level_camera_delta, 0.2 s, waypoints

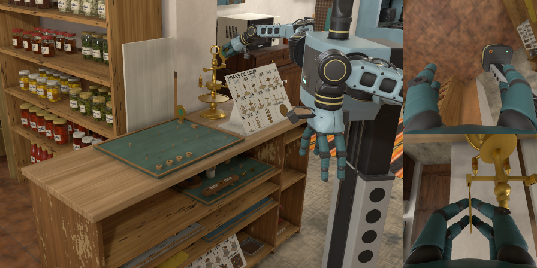R 133 423 2197, -60 57 56, -69 -2 -73, 0, tips 19 -5 130, 19 7 130, -19 7 130, -19 -5 131. L 279 415 877, 0 100 0, -14 0 99, 112, tips 19 66 131, 19 -66 131, -19 -66 131, -19 66 131. Base. Camera 751, 1 37 93, 100 -1 0

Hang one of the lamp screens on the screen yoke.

R501501501501500500500t500523485i500461466m500462469r500538468 L500500499 B500501500
